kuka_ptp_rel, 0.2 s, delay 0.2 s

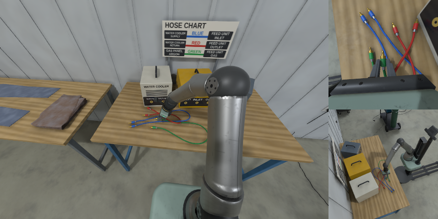R joints -2 32 20 108 23 32 -84, 518 246 910, 5 42 -91, 99 -11 1, 17. Torso joints 502. Camera 13 158 1516, 70 7 -71, 10 -99 0

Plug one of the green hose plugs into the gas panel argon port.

PTP_REL {A1 2.75, A2 -2.04, A3 -1.83, A4 1.43, A5 1.52, A6 -0.78, A7 2.60}
GRIP(0.3)
